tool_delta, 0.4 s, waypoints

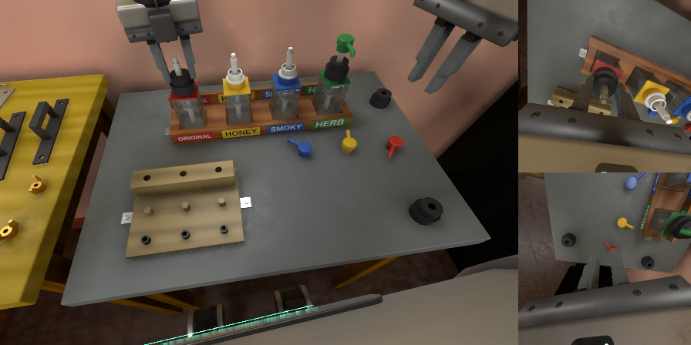R 232 198 292, 0 100 0, -49 0 87, 19. L -149 262 400, 0 100 0, 96 0 29, 35. Base. Head -11 56. Camera 1210, 0 83 56, 100 0 0

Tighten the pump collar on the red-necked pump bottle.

R500500500 L499500501500500507495 B500500500
